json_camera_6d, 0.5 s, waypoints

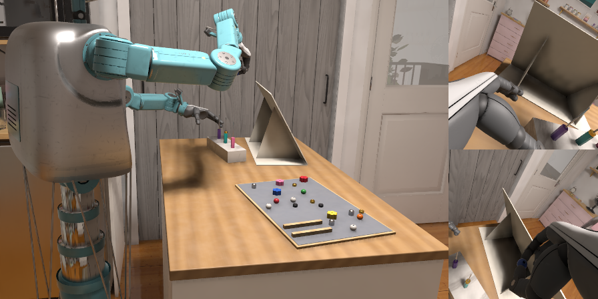R 48 -270 1530, -13 91 38, 74 -17 65, 4, tips 18 33 106, 18 59 108, 7 45 64. L -63 -115 1792, 47 58 -67, -82 2 -57, 96, tips 15 12 123, 21 -106 124, 4 -106 125. Base. Camera 463, 2 -96 -27
{"right": {"position": [0.048, -0.270, 1.530], "rotation": [-0.654, -0.369, 0.660, 0.745, -0.166, 0.646], "gripper": 0.004, "thumb": [0.018, 0.033, 0.106], "index": [0.018, 0.059, 0.108], "middle": [0.007, 0.045, 0.064]}, "left": {"position": [-0.063, -0.115, 1.792], "rotation": [0.319, -0.816, -0.482, -0.822, 0.016, -0.570], "gripper": 0.096, "thumb": [0.015, 0.012, 0.123], "index": [0.021, -0.106, 0.124], "middle": [0.004, -0.106, 0.125]}, "base": [0.000, 0.000, 0.000]}

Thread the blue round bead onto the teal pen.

{"right": {"position": [0.025, -0.175, 1.594], "rotation": [-0.725, -0.354, 0.590, 0.674, -0.191, 0.714], "gripper": 0.000, "thumb": [0.018, 0.034, 0.105], "index": [0.019, 0.054, 0.105], "middle": [0.007, 0.045, 0.064]}, "left": {"position": [-0.063, -0.115, 1.792], "rotation": [0.319, -0.816, -0.483, -0.822, 0.016, -0.570], "gripper": 0.096, "thumb": [0.015, 0.012, 0.123], "index": [0.021, -0.106, 0.124], "middle": [0.004, -0.106, 0.125]}, "base": [0.000, 0.000, 0.000]}
